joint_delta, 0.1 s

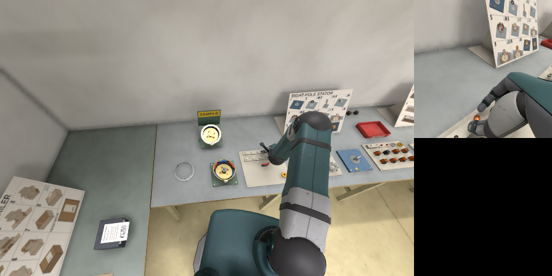R joints 7 73 99 -35 45, 632 -35 839, 28 40 -87, 75 -66 -6, 10, tips 16 29 125, 16 64 126, 6 44 74. Torso joints 817. Base. Head 14 55. Camera 10 190 1758, 56 14 -82, 24 -97 0

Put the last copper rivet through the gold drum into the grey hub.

R500515491490514491t499507500i500494500m500500500 B500500500
